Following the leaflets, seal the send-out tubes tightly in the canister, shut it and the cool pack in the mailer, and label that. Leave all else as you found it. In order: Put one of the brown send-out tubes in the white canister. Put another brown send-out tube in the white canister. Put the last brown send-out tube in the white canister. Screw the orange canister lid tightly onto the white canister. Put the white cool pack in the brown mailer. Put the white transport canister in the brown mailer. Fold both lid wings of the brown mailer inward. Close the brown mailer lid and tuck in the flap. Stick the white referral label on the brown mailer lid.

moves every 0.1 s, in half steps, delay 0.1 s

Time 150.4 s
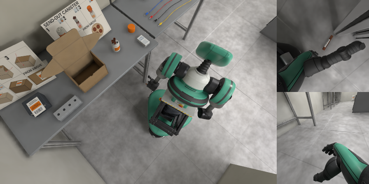C571 R651897409447575539565507576085t515497624i521596626m504597626r488597622l472597606e653806309 L569928432561560552548420536061t623493535i520463570m504370619r491467565l479461560e544806376

L491504506499472496500
L495502503
hold
hold
hold
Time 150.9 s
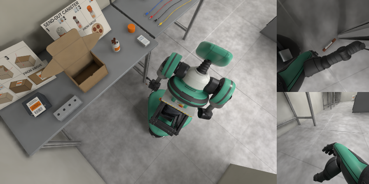C571 R651897409447575539565507576085t515497624i521596626m504597626r488597622l472597606e653806309 L567929434554559560540419544061t623493535i520463570m504370619r491467565l479461560e546806376

Li500501504r499499508l502501504
Li500500505l501499506
Li501498508r499498508l501499506
Li501497508r499497509l501499506
Li501497508r499497509l501499506
Li501496508r499496508l501498506
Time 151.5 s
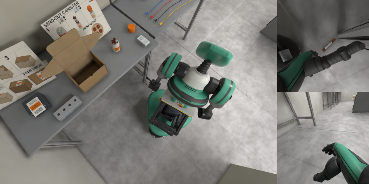C571 R651897409447575539565507576085t515497624i521596626m504597626r488597622l472597606e653806309 L567929434554559560540419544062t623493535i521461581m504370619r489464580l480461569e546806376

Li500496508r499496508l501498506
Li500495508r500495508l501497506
Li499494507r500494508l501497506
Li500494507r500494508l501497506
Li500493507r500493508l501496506
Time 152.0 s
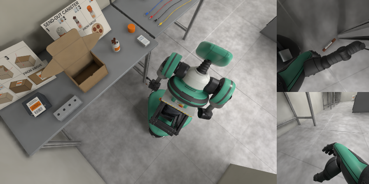C571 R651897409447575539565507576085t515497624i521596626m504597626r488597622l472597606e653806309 L567929434554559560540419544066t623493535i521453593m504370619r489456593l478461577e546806376

Li501493507r500493507l501496506
Li500492506r500492507l501495506
Li500492506r499491507l501495506 B501499502
Li500491506r500491506l501495506 B504497506
Li500491505r499490506l501494506 B508495513
